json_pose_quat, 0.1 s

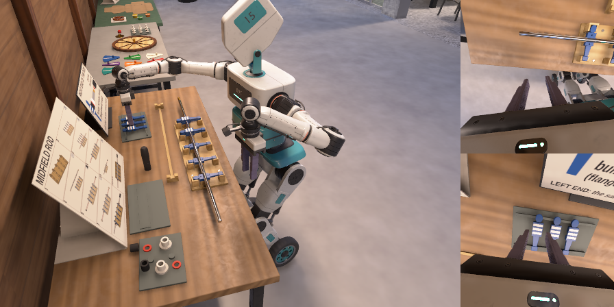R 580 -377 74, -1 0 -100, -18 -98 0, 44. L 340 410 187, 0 0 -100, 0 -100 0, 44. Base. Camera 870 1260 994, -38 -72 -59, -88 48 -2
{"right": {"position": [0.580, -0.377, 0.074], "rotation": [0.002, 0.996, -0.089, -0.005], "gripper": 0.044}, "left": {"position": [0.340, 0.410, 0.187], "rotation": [0.001, -1.000, 0.001, 0.002], "gripper": 0.044}, "base": [0.000, 0.000, 0.000]}

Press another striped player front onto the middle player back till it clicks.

{"right": {"position": [0.581, -0.377, 0.073], "rotation": [0.002, 0.996, -0.089, -0.001]}, "left": {"position": [0.341, 0.410, 0.187]}}
